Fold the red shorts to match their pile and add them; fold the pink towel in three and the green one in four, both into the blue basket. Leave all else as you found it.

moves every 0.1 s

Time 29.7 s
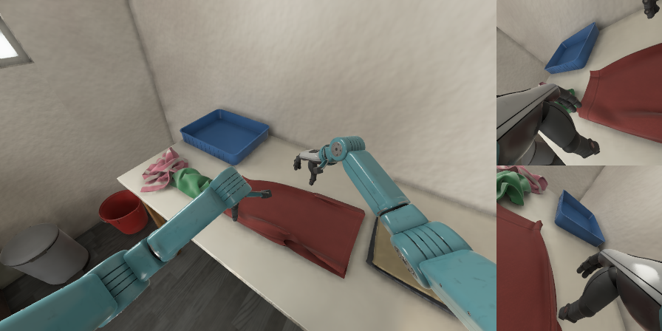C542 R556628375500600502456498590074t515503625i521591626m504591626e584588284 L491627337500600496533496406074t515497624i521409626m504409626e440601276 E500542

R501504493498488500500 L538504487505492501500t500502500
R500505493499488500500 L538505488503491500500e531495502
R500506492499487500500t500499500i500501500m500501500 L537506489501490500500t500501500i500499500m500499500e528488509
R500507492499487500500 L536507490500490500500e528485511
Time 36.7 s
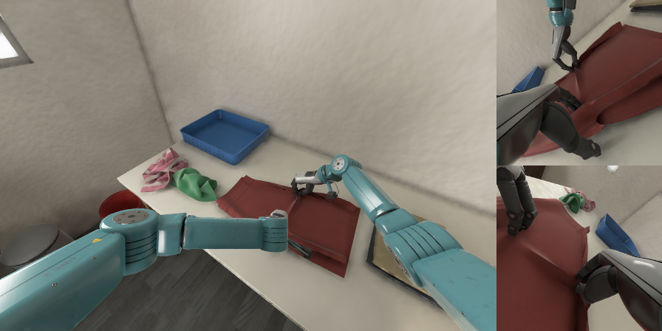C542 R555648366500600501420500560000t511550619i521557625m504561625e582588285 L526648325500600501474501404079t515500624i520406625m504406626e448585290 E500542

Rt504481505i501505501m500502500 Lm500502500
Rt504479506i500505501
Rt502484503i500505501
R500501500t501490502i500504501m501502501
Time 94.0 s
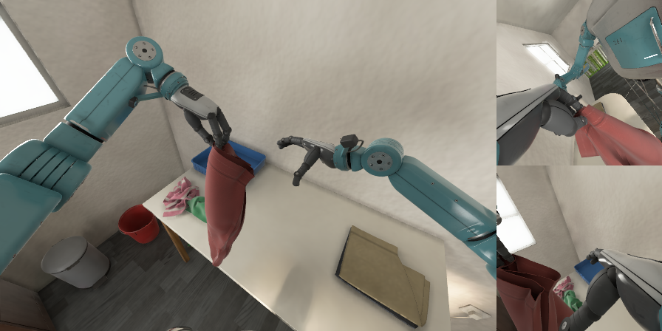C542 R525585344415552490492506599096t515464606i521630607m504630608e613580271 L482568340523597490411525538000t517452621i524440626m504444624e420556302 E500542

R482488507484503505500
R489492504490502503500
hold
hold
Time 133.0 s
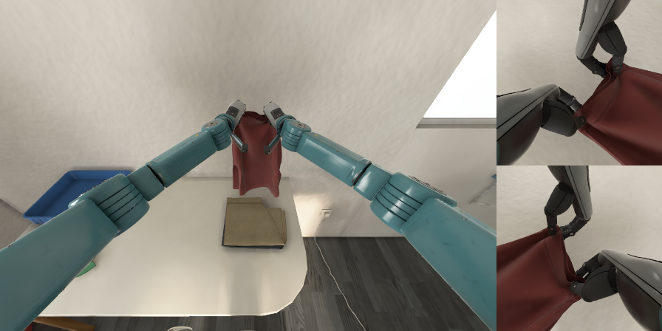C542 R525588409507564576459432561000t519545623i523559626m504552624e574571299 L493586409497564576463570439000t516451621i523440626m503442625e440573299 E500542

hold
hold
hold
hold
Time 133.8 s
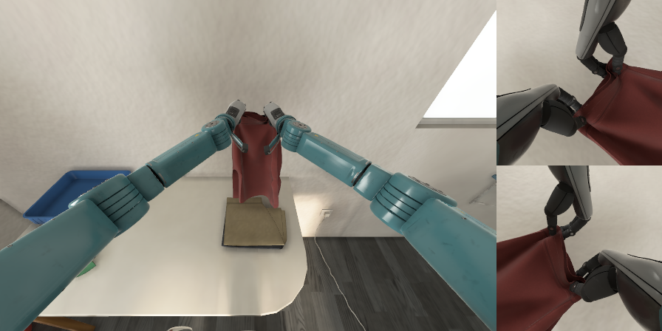C542 R525588409507564576460432561000t519545623i523559626m504552624e574571298 L493586409497564576463570439000t516451621i523440626m503442625e440573299 E500542

hold
hold
hold
hold
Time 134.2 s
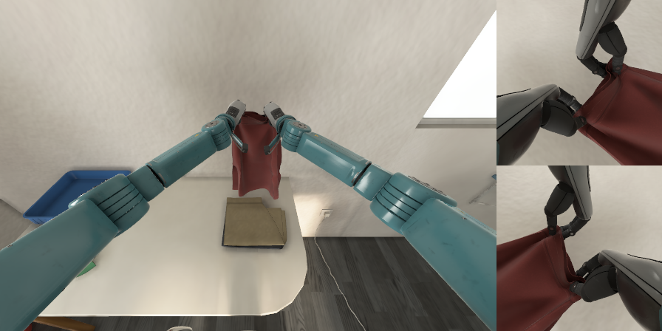C542 R525588409507564576460432561000t519545623i523559626m504552624e574571299 L493586409497564576463570439000t516451621i523440626m503442625e440573299 E500542

hold
hold
hold
hold
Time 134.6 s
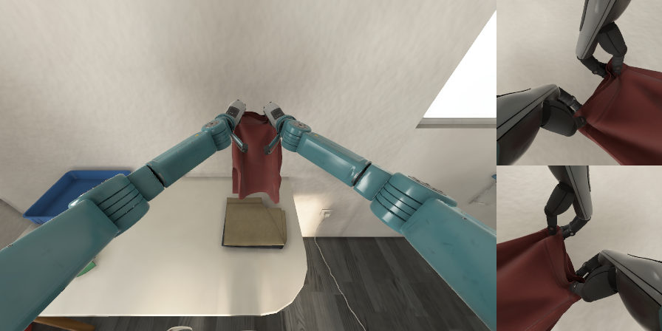C542 R525588409507564576460432561000t519545623i523559626m504552624e574571299 L493586409497564576463570439000t516451621i523440626m503442625e440573299 E500542

hold
hold
hold
hold
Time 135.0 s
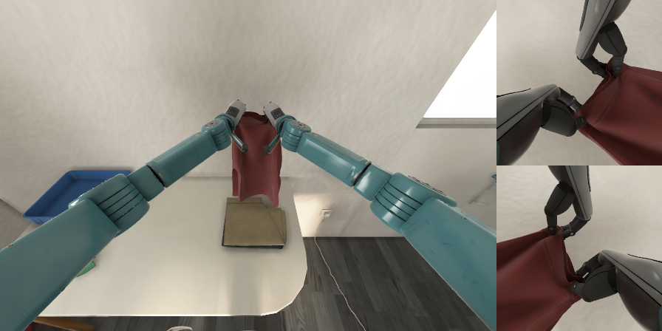C542 R525588409507564576460432561000t519545623i523559626m504552624e574571299 L493586409497564576463570439000t516451621i523440626m503442625e440573299 E500542

hold
hold
hold
hold
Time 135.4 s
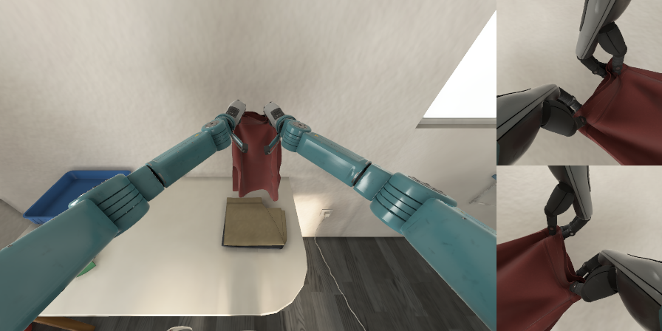C542 R525588409507564576460432561000t519545623i523559626m504552624e574571299 L493586409497564576463570439000t516451621i523440626m503442625e440573299 E500542

hold
hold
hold
hold
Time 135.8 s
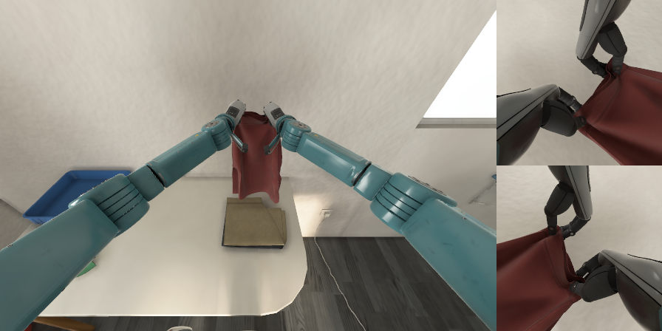C542 R525588409507564576460432561000t519545623i523559626m504552624e574571299 L493586409497564576463570439000t516451621i523440626m503442625e440573299 E500542

hold
hold
hold
hold
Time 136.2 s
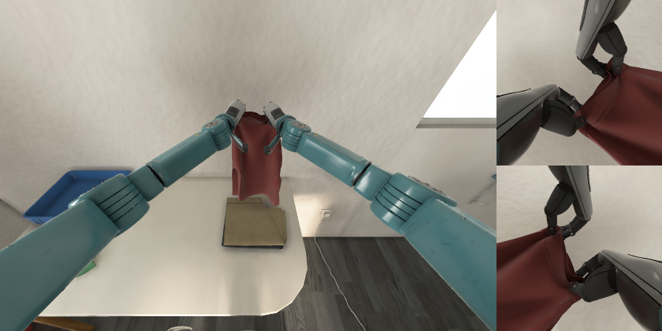C542 R525588409507564576460432561000t519545623i523559626m504552624e574571299 L493586409497564576463570439000t516451621i523440626m503442625e440573299 E500542

hold
hold
hold
hold
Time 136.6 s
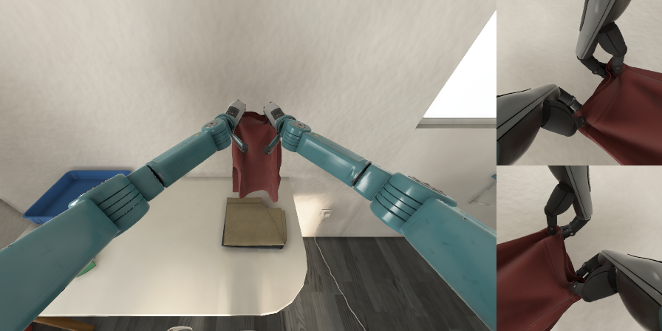C542 R525588409507564576460432561000t519545623i523559626m504552624e574571299 L493586409497564576463570439000t516451621i523440626m503442625e440573299 E500542

hold
hold
hold
hold
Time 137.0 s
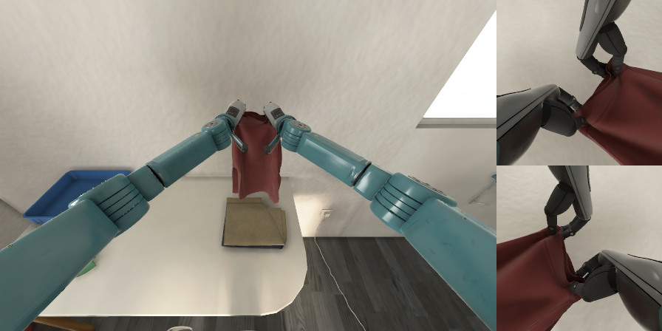C542 R525588409507564576460432561000t519545623i523559626m504552624e574571299 L493586409497564576463570439000t516451621i523440626m503442625e440573299 E500542

hold
hold
hold
hold
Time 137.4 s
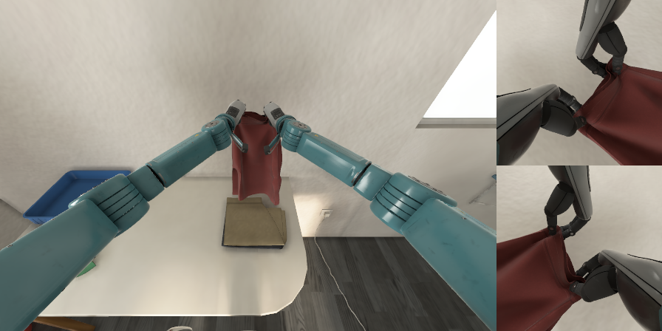C542 R525588409507564576460432561000t519545623i523559626m504552624e574571299 L493586409497564576463570439000t516451621i523440626m503442625e440573299 E500542

hold
hold
hold
hold
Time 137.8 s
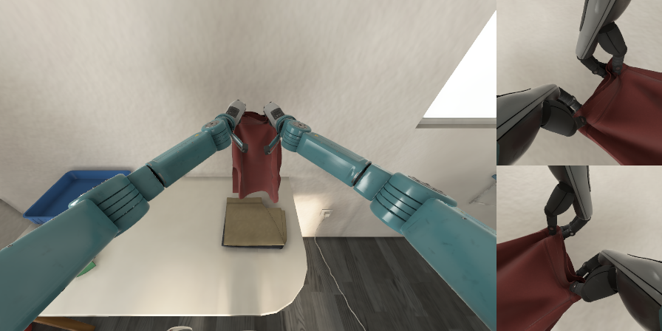C542 R525588409507564576460432561000t519545623i523559626m504552624e574571299 L493586409497564576463570439000t516451621i523440626m503442625e440573299 E500542

hold
hold
R501506504500501501500 L502506504
R502513508500502502500 L504513508500500499500
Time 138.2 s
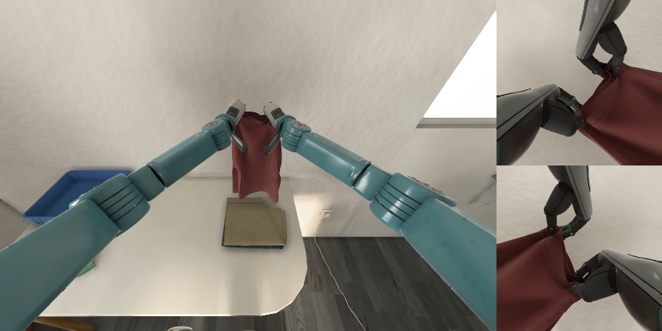C542 R525589409507564576460432561000t519545623i523559626m504552624e573572299 L493587409497564576463570439000t516451621i523440626m503442625e442573300 E500542

R503516508501502502500 L504516509500499499500
R502515506501502502500 L504516506500499499500
R501513504501502502500 L503514503501499499500
R500513501500502502500 L501513501500499499500
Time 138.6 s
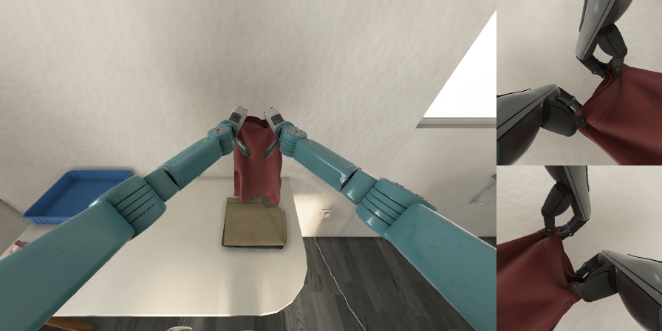C542 R526595412507564576464430562000t519545623i523559626m504552624e567575298 L494594412497564577464571439000t516451621i523440626m503442625e449573299 E500542

R499513498499501502500 L500513498499499499500e503500500
R499512496498501501500 L500512496498500499500e496501500
R498512493497500500500 L498512493497500500500e491505499
R496511490497500500500 L497512490496500500500e487508497
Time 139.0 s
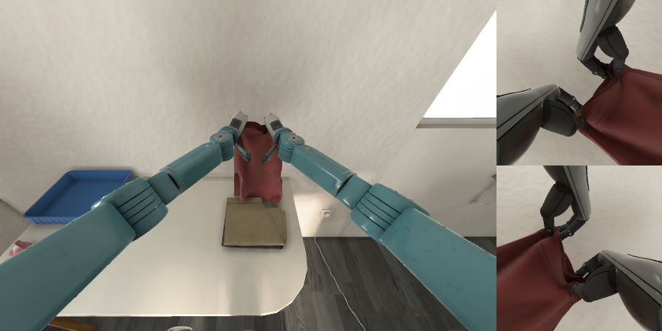C542 R525601411507566574466431564000t519545623i523559626m504552624e566577297 L494599411497566575466569437000t516451621i523440626m503442625e449574298 E500542

R496509488497500500500e510503498 L496509488497500500500e484509497
R496507486496500500500 L496506487497500500500
R496504484495500500500 L496505484495500500500
R496503481494500500500 L495502481494500500500
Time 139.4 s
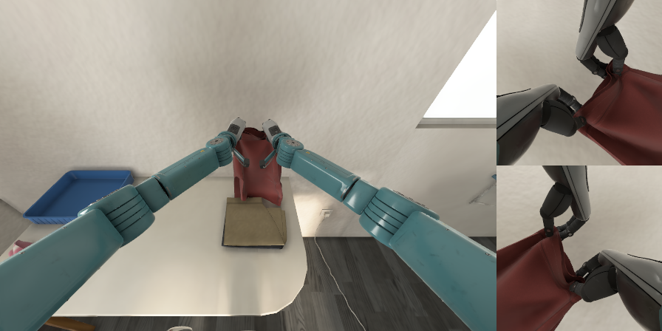C542 R523604405507570571466435568000t519545623i523559626m504552624e571578296 L493602405497571571466566433000t516451621i523440626m503442625e441578297 E500542

R495502477493500500500 L494501477493500500500
R494501473492500500500 L494502474492500500500
R493501471492500500500 L494501471492500500500
R493501471493500500500 L493500470493500500500
